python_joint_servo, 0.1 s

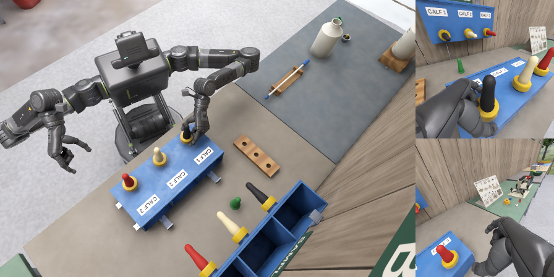R joints 124 75 -50 127 81 -107 108, 442 -324 273, 50 40 -77, 62 -78 0, 49, tips 15 3 124, 15 90 125, 7 43 74, -10 41 66, -21 39 60. L joints 117 59 -79 133 -104 61 -85, 461 76 128, -1 -61 -79, -100 2 0, 46, tips 15 -5 124, 16 -88 126, 6 -43 74, -10 -40 66, -22 -39 59. Torso joints 113. Base. Camera 940 -136 1150, -38 25 -89, 48 88 4
right.servo_j([2.157, 1.313, -0.866, 2.214, 1.419, -1.868, 1.887])
right.gripper.move(0.049)
right.move_thumb(0.015, 0.003, 0.124)
right.move_index(0.015, 0.090, 0.125)
right.move_middle(0.007, 0.043, 0.074)
right.move_ring(-0.010, 0.041, 0.066)
right.move_little(-0.021, 0.039, 0.060)
left.servo_j([2.046, 1.026, -1.376, 2.326, -1.808, 1.057, -1.489])
left.gripper.move(0.046)
left.move_thumb(0.015, -0.005, 0.124)
left.move_index(0.016, -0.088, 0.126)
left.move_middle(0.006, -0.043, 0.074)
left.move_ring(-0.010, -0.040, 0.066)
left.move_little(-0.022, -0.039, 0.059)
torso.move(0.113)
base.move(0.000, 0.000, 0.000)

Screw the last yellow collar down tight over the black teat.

right.gripper.move(0.048)
left.servo_j([2.045, 1.027, -1.376, 2.326, -1.810, 1.056, -1.488])
left.gripper.move(0.041)
left.move_thumb(0.015, -0.011, 0.125)
left.move_index(0.016, -0.084, 0.126)
left.move_middle(0.006, -0.044, 0.074)
left.move_little(-0.021, -0.039, 0.059)
